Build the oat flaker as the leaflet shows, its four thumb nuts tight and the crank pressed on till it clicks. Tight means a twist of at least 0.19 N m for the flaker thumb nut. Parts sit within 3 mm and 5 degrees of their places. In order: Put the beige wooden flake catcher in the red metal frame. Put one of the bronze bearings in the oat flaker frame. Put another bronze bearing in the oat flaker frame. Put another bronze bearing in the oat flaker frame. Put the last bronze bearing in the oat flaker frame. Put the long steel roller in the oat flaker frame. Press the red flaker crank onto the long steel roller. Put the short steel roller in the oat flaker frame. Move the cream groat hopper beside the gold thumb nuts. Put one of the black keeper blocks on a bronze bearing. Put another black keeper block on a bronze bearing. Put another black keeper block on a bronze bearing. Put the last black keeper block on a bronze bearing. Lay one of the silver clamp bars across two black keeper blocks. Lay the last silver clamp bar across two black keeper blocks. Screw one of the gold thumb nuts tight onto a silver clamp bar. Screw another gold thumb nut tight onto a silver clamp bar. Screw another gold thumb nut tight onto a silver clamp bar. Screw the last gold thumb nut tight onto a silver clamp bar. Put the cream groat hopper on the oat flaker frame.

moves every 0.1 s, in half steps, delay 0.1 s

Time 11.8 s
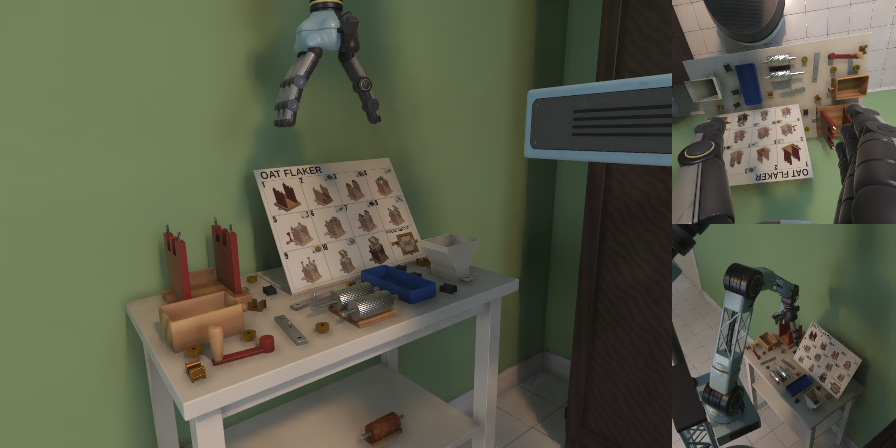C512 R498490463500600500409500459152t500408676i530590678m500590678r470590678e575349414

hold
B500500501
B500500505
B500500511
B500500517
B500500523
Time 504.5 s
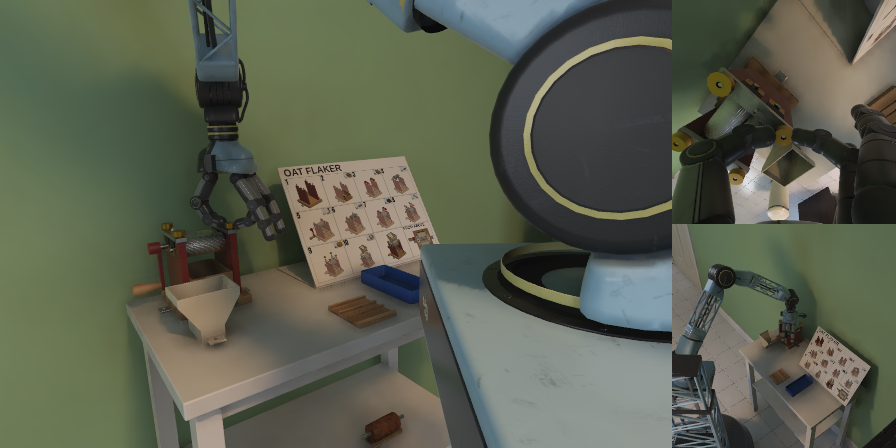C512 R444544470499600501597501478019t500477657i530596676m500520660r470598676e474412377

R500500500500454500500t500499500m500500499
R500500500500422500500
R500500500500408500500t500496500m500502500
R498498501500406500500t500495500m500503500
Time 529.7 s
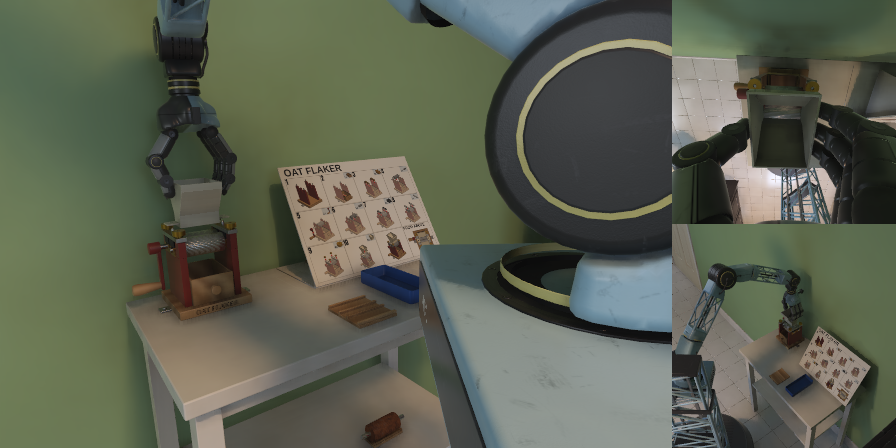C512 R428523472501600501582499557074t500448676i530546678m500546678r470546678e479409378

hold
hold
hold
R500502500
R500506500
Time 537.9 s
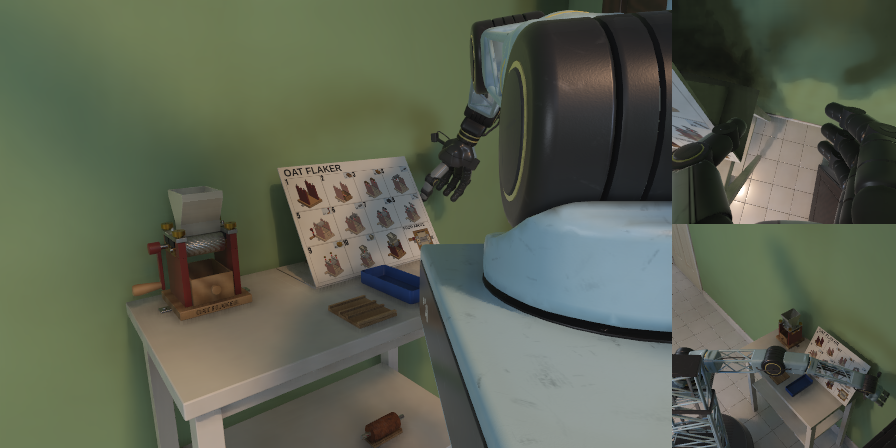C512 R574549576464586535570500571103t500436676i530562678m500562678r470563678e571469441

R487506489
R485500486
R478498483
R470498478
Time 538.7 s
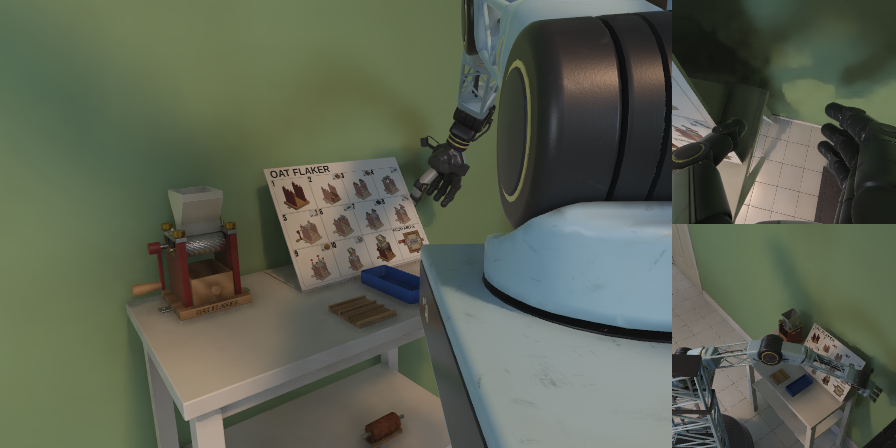C512 R562550568464586536570500571103t500436676i530562678m500562678r470563678e565452437

R483500487
R499500498
Rt500498500
Rt500499500
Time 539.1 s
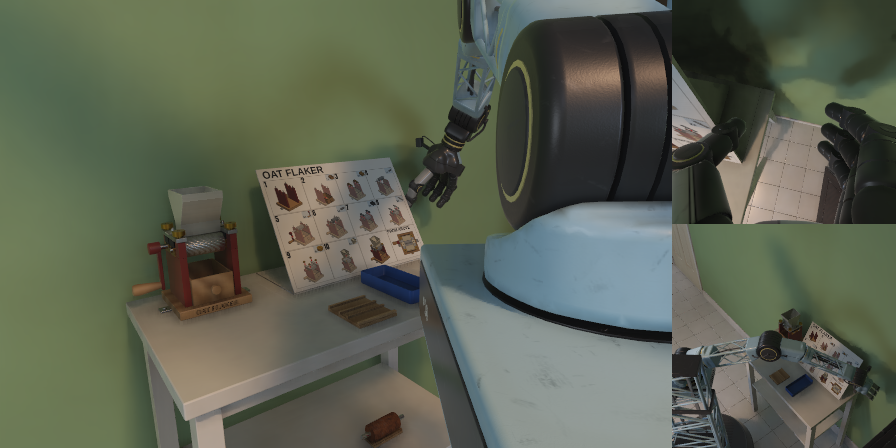C512 R562550567464586535570500571104t500435676i530562678m500562678r470563678e564450436

hold
hold
R505484504
R514466503
R529454487
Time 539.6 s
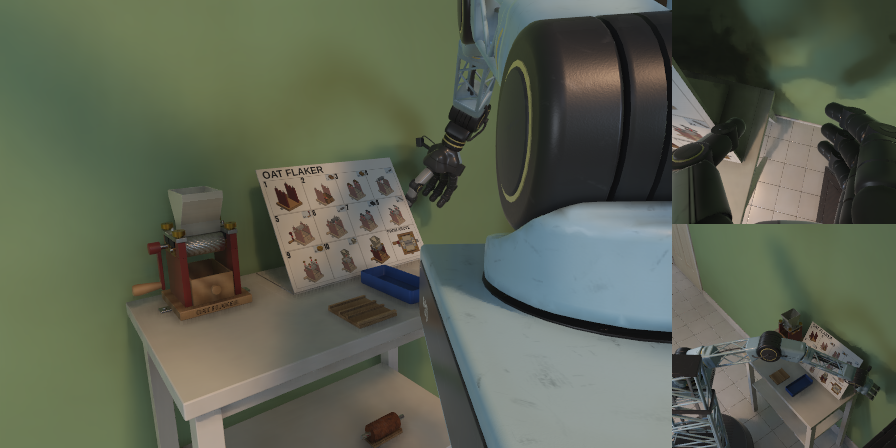C512 R563547568464586535570500571104t500435676i530562678m500562678r470563678e565450436

R542454465
R556460434
R559466408
R556468399
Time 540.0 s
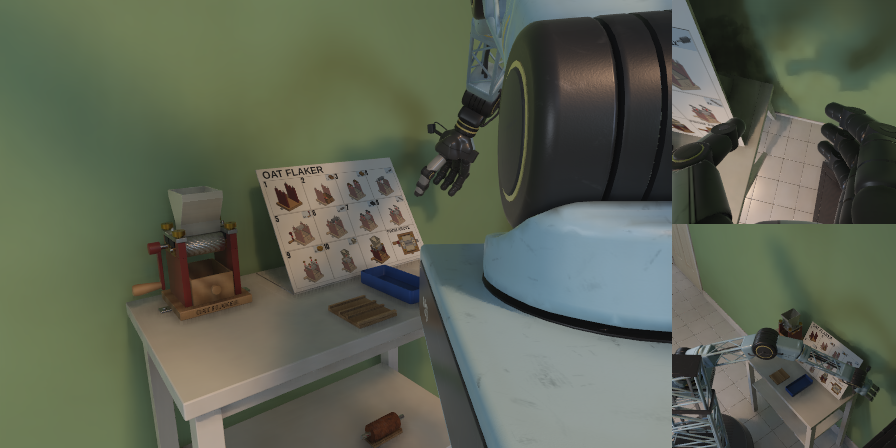C512 R572539557464586536570500571104t500435676i530562678m500562678r470563678e570434426

R545468405
R534476425
R526486450e498466473
R514494473e486486492
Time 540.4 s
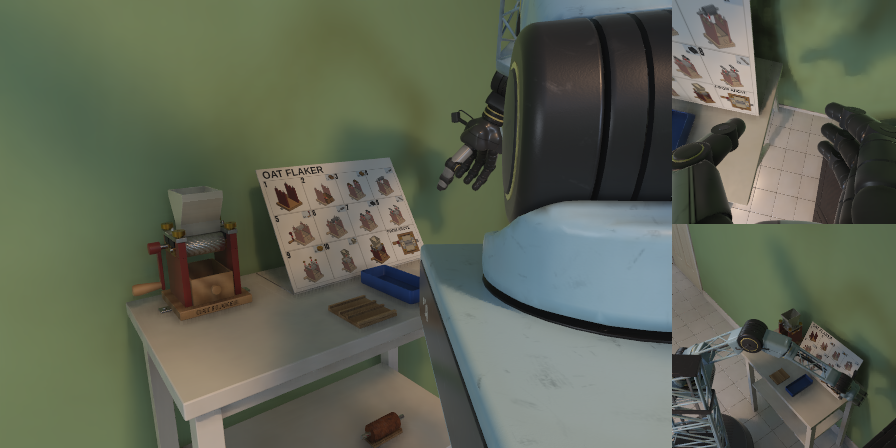C512 R582533538464586536570500571104t500435676i530562678m500562678r470563678e573420416

R504498491e484496500
R501500497
R501500497
hold
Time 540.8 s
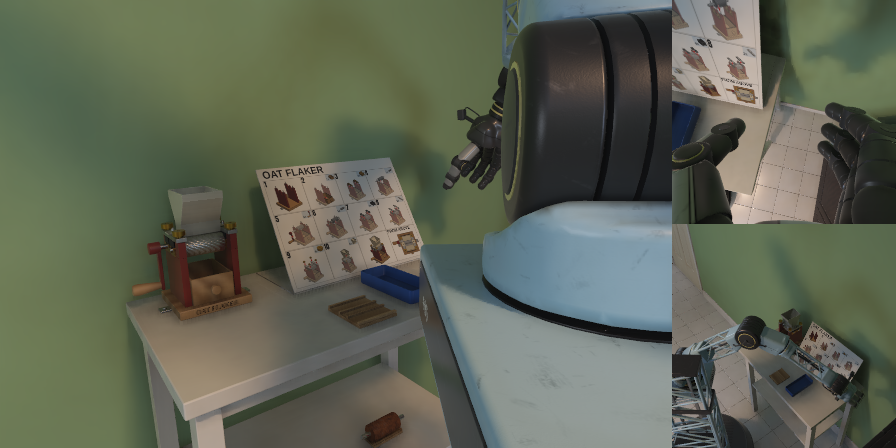C512 R583532536464586536570500571104t500435676i530562678m500562678r470563678e572419416

hold
hold
hold
hold
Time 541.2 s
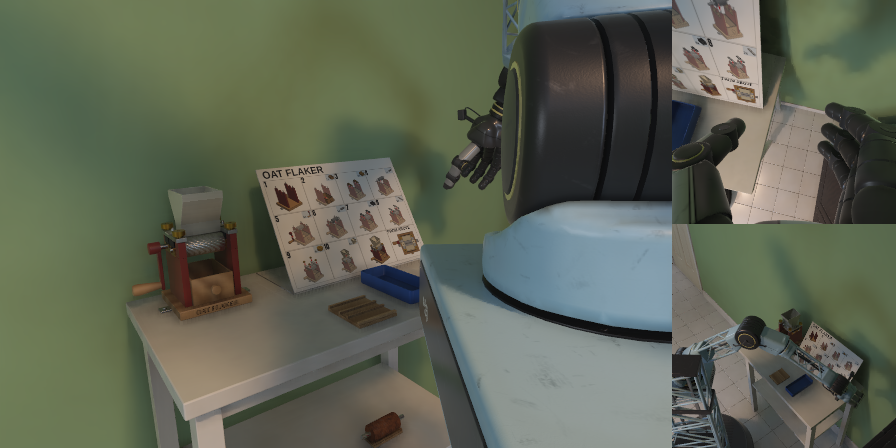C512 R583532536464586535570500571104t500435676i530562678m500562678r470563678e572419416

hold
hold
hold
hold
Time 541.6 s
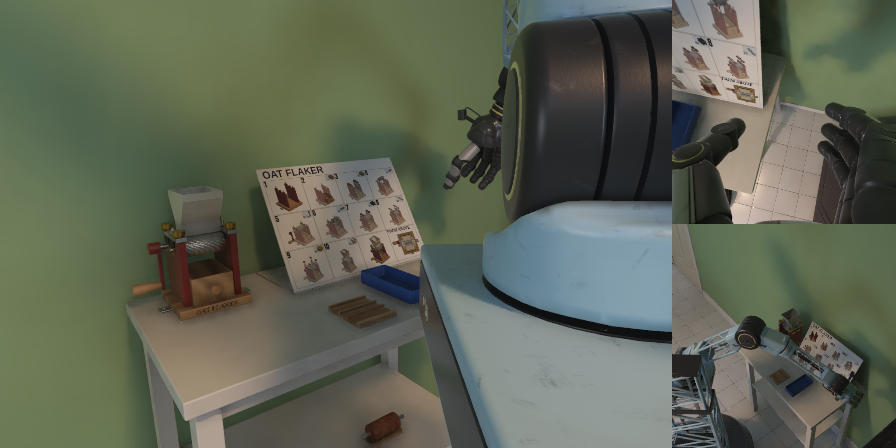C512 R583532536464586535570500571104t500435676i530562678m500562678r470563678e572419416

done
